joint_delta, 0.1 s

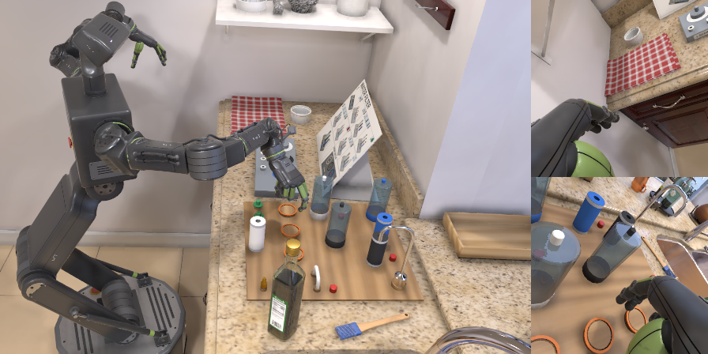R joints 121 55 -124 102 70 -91 110, 502 -386 114, 0 -1 -100, 40 -92 1, 83, tips 15 -2 124, 24 96 125, 6 96 125, -10 41 66, -21 39 60. L joints 113 107 -62 131 103 -98 26, 260 403 251, 0 -1 -100, -100 0 0, 96, tips 15 12 123, 21 -106 124, 4 -106 125, -13 -107 122, -28 -104 102. Torso joints 421. Base. Camera -95 -1439 1022, 36 74 -57, 92 -39 7

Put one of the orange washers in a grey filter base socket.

R445445504486486548527501t500500500i500500500m501500500r500500500l500500500 L500499502499501498500500 T499 B500500500
